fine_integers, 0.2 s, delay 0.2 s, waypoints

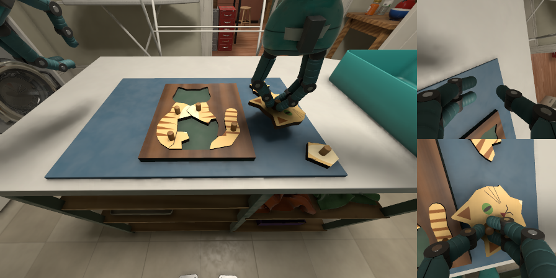R 418 -133 79, 3 -10 -100, -14 -99 9, 1, tips 0 -10 145, 12 8 147, -12 8 147. L 499 286 141, 60 1 -80, 76 -30 57, 26, tips 0 22 146, 12 -21 147, -12 -21 147. Base. Head 0 50. Camera 185 0 240, 64 0 -77, 0 -100 0
41809,-13308,7894,30410,-2059,481,93,0,-988,14514,1151,794,14669,-1152,836,14652,49869,28581,14128,21531,15825,7323,2607,0,2198,14593,1151,-2121,14670,-1152,-2118,14672,0,0,0,-14,8733

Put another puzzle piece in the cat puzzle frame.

45817,-7314,8894,27908,-12163,212,40,0,-582,14364,1151,434,14511,-1151,483,14520,49815,28563,14064,21534,15828,7312,2637,0,2207,14591,1151,-2116,14679,-1152,-2203,14652,-30,-17,2,-14,8733
